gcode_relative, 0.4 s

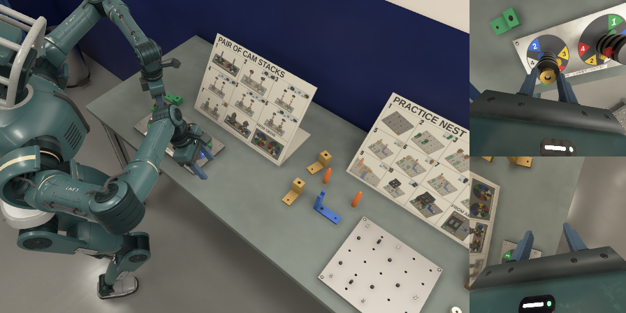R 471 -224 161, 37 -23 -90, -54 -84 -1, 60. L 394 111 131, 0 0 -100, 2 -100 0, 39. Base. Camera 362 -827 1038, 18 56 -81, 95 -32 0

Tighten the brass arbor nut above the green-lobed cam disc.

T2 G91 G1 X-0.2 Y-0.3 Z-0.2 A-0.4 B-0.3 C47.1 S39.0
